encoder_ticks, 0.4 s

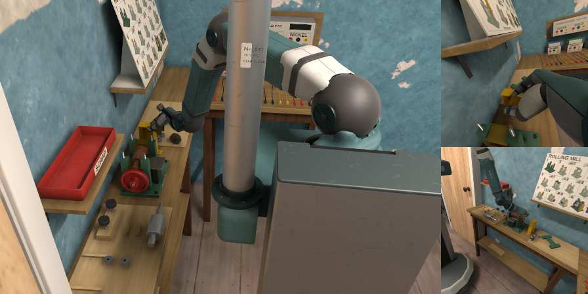R joints -42 79 79 -40 65, 564 504 171, 7 80 -60, 100 -8 1, 13, tips 13 27 124, 15 66 125, 7 45 63. Torso joints 935. Base. Camera -538 160 890, 81 7 -58, 11 -99 2
1570,2943,2952,1594,2788,13,13,27,124,15,66,125,7,45,63,935,0,0,2048

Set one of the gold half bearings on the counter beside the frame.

1612,3109,2744,1635,2795,0,20,69,103,24,24,103,7,44,63,936,0,0,2048
